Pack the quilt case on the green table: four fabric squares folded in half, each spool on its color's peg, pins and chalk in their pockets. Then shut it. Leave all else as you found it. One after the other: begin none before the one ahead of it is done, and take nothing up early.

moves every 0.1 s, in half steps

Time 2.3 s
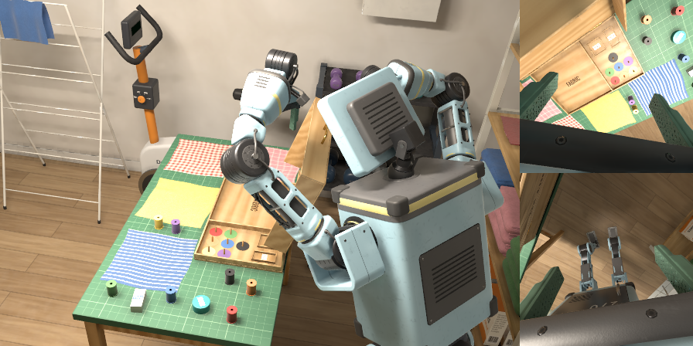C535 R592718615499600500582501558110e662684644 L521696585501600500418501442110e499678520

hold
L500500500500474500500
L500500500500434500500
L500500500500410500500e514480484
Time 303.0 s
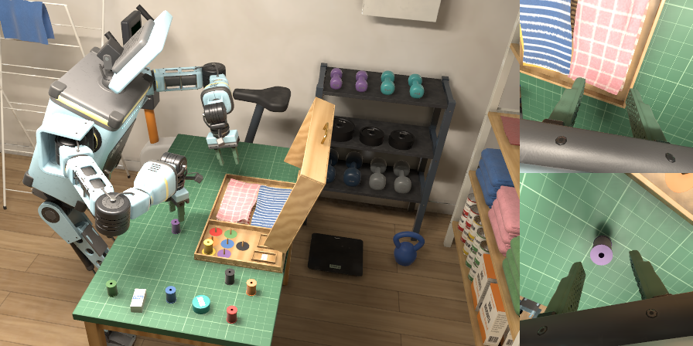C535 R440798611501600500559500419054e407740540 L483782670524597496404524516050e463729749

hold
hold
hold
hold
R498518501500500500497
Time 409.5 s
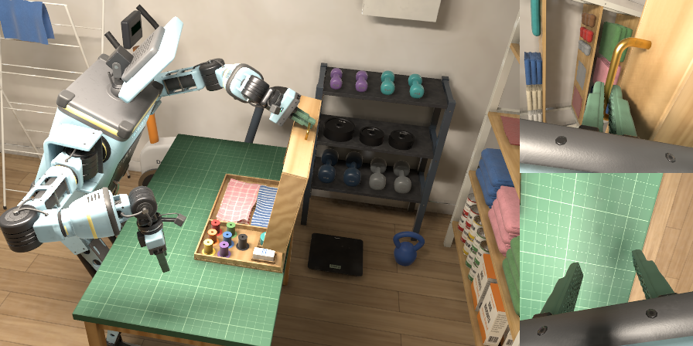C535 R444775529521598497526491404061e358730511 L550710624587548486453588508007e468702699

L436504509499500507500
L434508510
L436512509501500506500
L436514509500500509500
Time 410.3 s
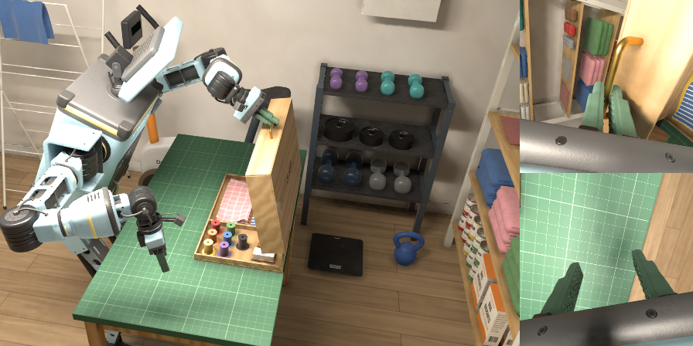C535 R444775529521598497526491404061e358730511 L521715629583554486446584509007e468698713

L445528507501500506500
L455526504501500506500
L476516501
L495508498
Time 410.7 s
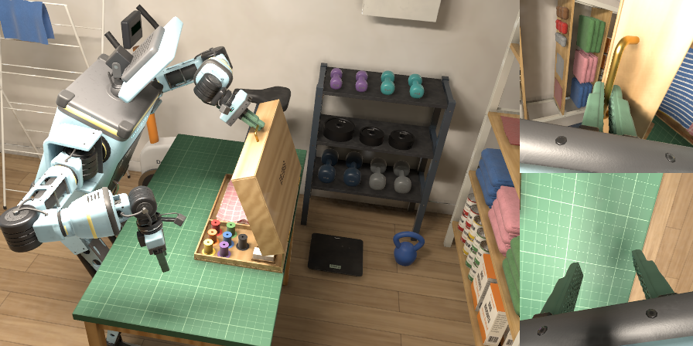C535 R444775529521598497526491404061e358730511 L511719631581557487444582510007e468698715

L503504496499500503500
hold
L503504496
L488508499499500503500
L472516502500500504500
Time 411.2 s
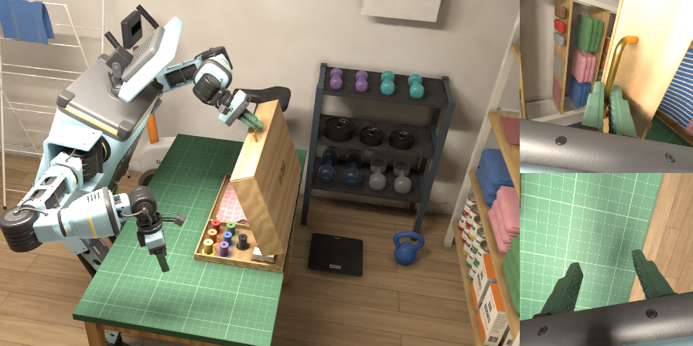C535 R444775529521598497526491404061e358730511 L510719631581557487444582510007e468698715

L457524503498500505500
L449532505499500507500
L446536504
L446540504501500506500
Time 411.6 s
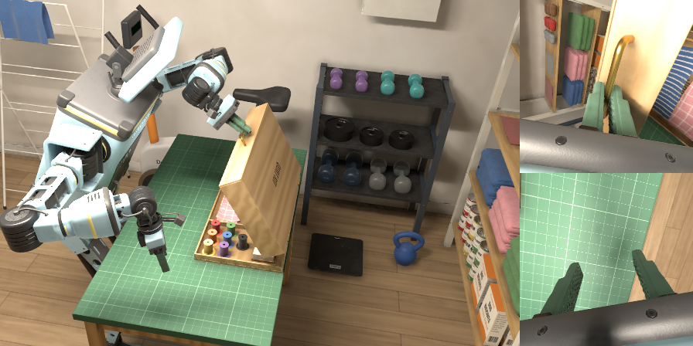C535 R444775529521598497526491404061e358730511 L500725633579560487441580510007e469700716

L448542503501500506500
L449546505499500507500
L450548502499502507500e500500496
L454550502501502506500e492482493
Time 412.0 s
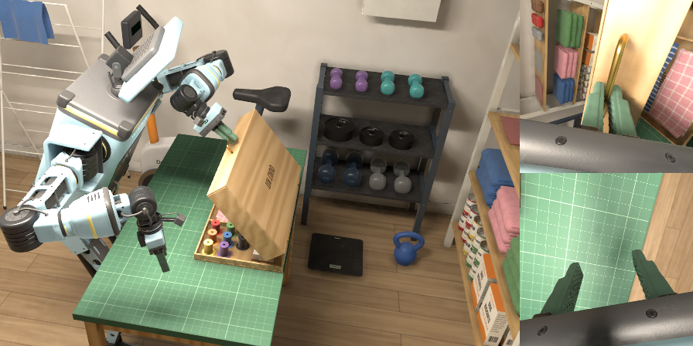C535 R444775529521598497526491404061e358730511 L487736635576564488437577510007e470701716

L456550501501500506500e497492488
L456554501502500508500e504510485
L460556500499502507500e504512485
L464552500499502507500e496496482
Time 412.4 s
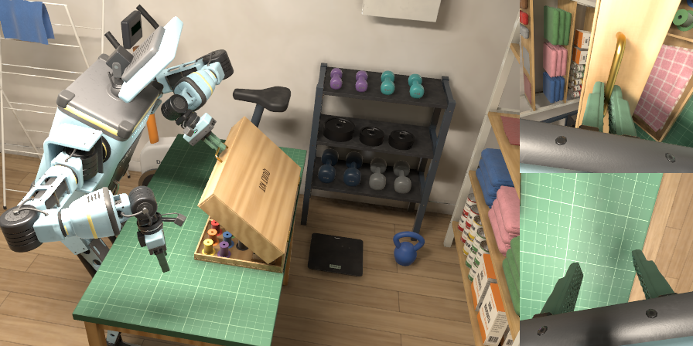C535 R444775529521598497526491404061e358730511 L478746637574567488434575511007e469701713

L479532497e494488487
hold
L499502494
hold
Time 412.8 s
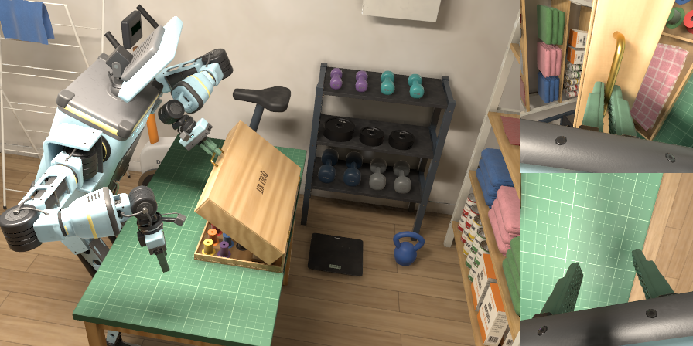C535 R444775529521598497526491404061e358730511 L475752638572568488433573511007e469700712

L499502494
L489518496501500502500
L479538497500500504500
L474554497501502506500
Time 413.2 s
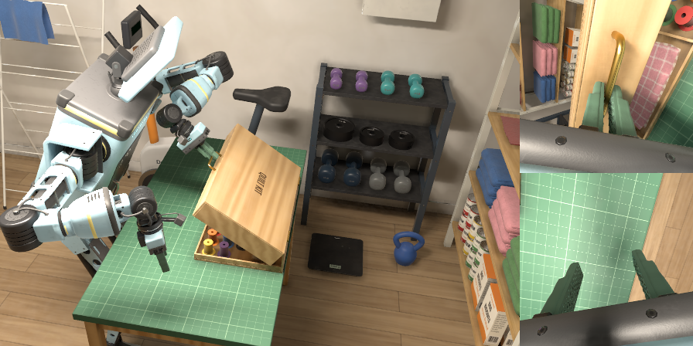C535 R444775529521598497526491404061e358730511 L471758638571570489431572511007e469702711

L472560498501502506500
L474564497501500506500
L476564496501500506500
L480564496500502504500
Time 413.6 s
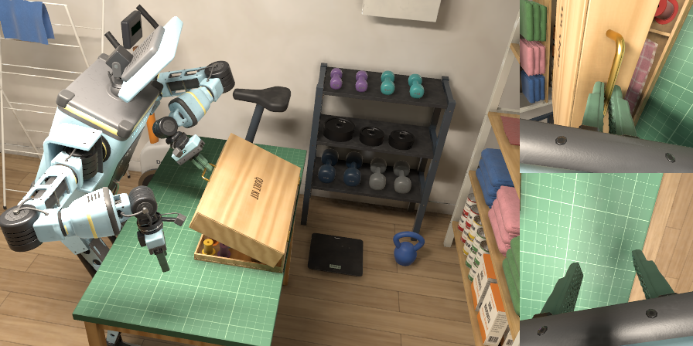C535 R444775529521598497526491404061e358730511 L466771639568573489428569511007e471709706

L482566495501502506500e506532481
L487562495501502506500
L488556495500502504500
L492548493500502504500
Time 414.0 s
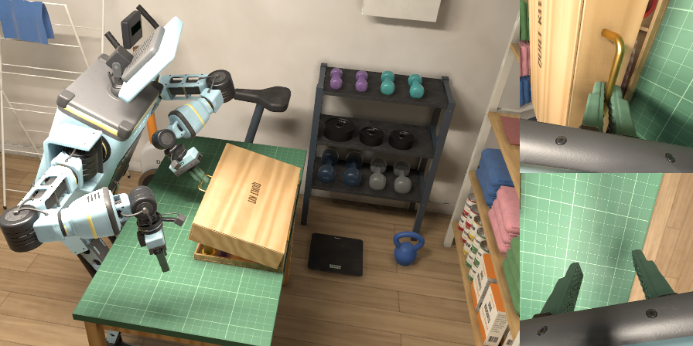C535 R444775529521598497526491404061e358730511 L463785640566575489426566512007e473717703

L495540494
L496522493501502502500
hold
hold
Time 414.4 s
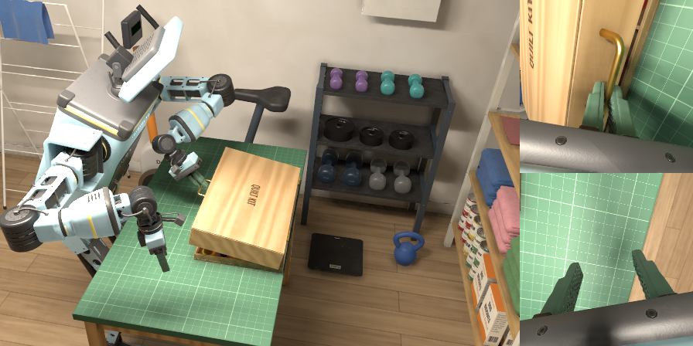C535 R444775529521598497526491404061e358730511 L462789640565576490425565512007e473720701

L498516496501502502500
L498532501502502504500
L500536500502500504500
L500534500502500504500
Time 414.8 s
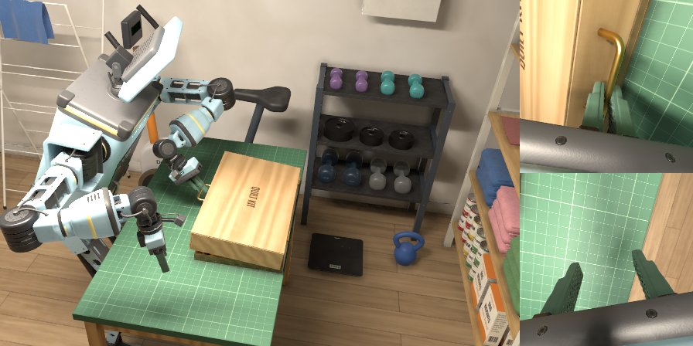C535 R444775529521598497526491404061e358730511 L462795640563577490424564512007e473724701

L500530500
L500528500501502502500
L502524499
L503520501502500504500
